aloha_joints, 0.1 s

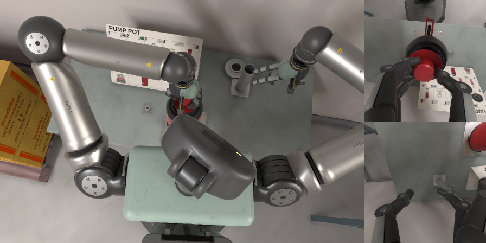R joints 143 56 -131 120 -82 26 63, 442 -334 332, 0 0 -100, 15 99 0, 49, tips 0 -34 145, 23 102 129, 0 32 147, -23 103 129. L joints 134 20 -101 128 -64 33 105, 352 20 360, 1 -4 -100, 13 99 -4, 38, tips 0 26 145, 23 -18 145, 0 -30 147, -23 -20 145. Torso joints 727. Base. Camera 0 15 1225, 30 1 -95, 5 -100 0
[2.339, 0.345, -1.765, 2.232, -1.111, 0.585, 1.839, 0.30, 0.000, 0.026, 0.145, 0.023, -0.018, 0.145, 0.000, -0.030, 0.147, -0.023, -0.020, 0.145, 2.496, 0.985, -2.287, 2.089, -1.434, 0.447, 1.103, 0.39, 0.000, -0.034, 0.145, 0.023, 0.102, 0.129, 0.000, 0.032, 0.147, -0.023, 0.103, 0.129, 0.727, 0.000, 0.000, 0.000]

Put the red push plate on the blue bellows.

[2.309, 0.368, -1.779, 2.257, -1.096, 0.536, 1.838, 0.18, 0.000, 0.007, 0.138, 0.023, -0.013, 0.143, 0.000, -0.008, 0.141, -0.023, -0.013, 0.143, 2.496, 0.985, -2.287, 2.088, -1.434, 0.447, 1.103, 0.39, 0.000, -0.035, 0.145, 0.023, 0.102, 0.129, 0.000, 0.032, 0.146, -0.023, 0.103, 0.129, 0.727, 0.000, 0.000, 0.000]
